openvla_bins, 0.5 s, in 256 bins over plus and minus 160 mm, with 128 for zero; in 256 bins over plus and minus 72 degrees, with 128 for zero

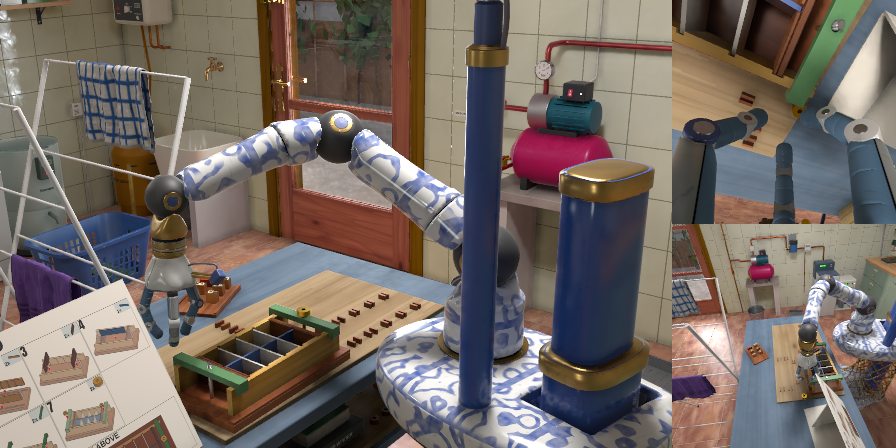R -293 194 1460, -2 96 28, -70 19 -69, 37, tips 0 -26 146, 23 13 147, -23 13 146. Base. Camera 785, -2 -94 -33

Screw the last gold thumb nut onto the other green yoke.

100 171 125 128 111 124 67 128 128 128 128 128 128 128 128 128 128 128 128
